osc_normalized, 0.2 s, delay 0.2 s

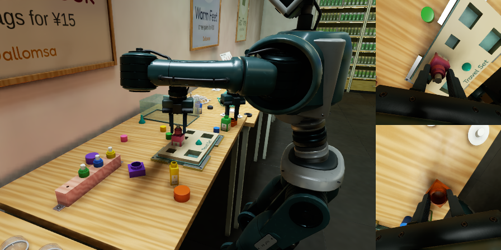R 308 -277 885, 0 1 -100, -72 -70 -1, 35. L 398 79 933, 0 0 -100, -89 -45 0, 35. Base. Camera -37 808 1283, 44 -82 -36, -88 -48 1

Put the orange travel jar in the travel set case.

[0.000, 0.000, 0.000, 0.000, 0.000, 0.000, 0.44, 0.003, 0.000, -0.001, 0.001, 0.000, 0.670, 0.36, 0.000, 0.000, 0.000]
